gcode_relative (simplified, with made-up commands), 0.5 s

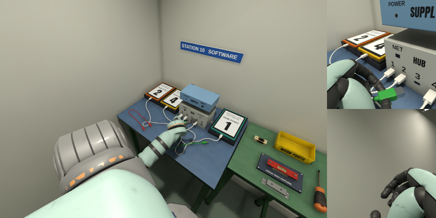R 474 -218 258, 77 34 -54, 61 -63 48, 14, tips 14 21 91, 14 58 91, 5 36 63. L 431 432 78, 61 -5 -79, -11 -99 -2, 4, tips 14 -26 91, 16 -47 94, 6 -38 53. Base. Head 55 42. Camera 61 69 671, 40 62 -68, 82 -57 -4

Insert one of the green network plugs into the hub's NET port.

T1 G91 G1 X0.0 Y0.0 Z0.0 A0.0 B0.0 C0.0 S13.5
T2 G91 G1 X10.0 Y45.3 Z1.1 A-2.7 B-1.8 C18.9 S0.0
